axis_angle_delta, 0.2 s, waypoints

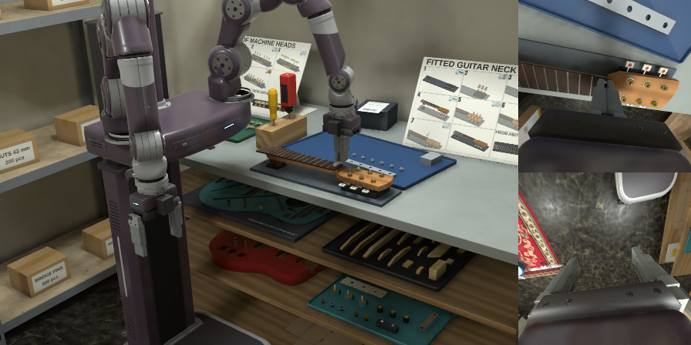R 301 -338 86, 0 0 -100, 0 100 0, 94. L 364 299 86, 1 -1 -100, 100 -1 1, 5. Base. Camera 1300 -1155 767, -60 70 -39, 77 63 -5

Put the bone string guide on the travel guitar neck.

right position: 0.0 0.0 0.0
left position: 0.4 0.0 -0.6; rotation: 0.56 0.83 0.00 0.8; gripper: 0.0
